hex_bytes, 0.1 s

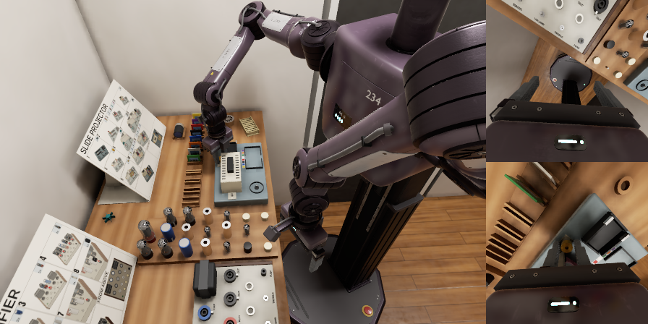R -121 802 784, 0 100 0, 68 0 74, 29. L 108 667 343, 0 100 0, -47 0 88, 110. Base. Camera 864, -3 73 69, 100 4 0

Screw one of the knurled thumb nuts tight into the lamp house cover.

8047FB8007FD7FB7F5E8E800800800800800800000800800800
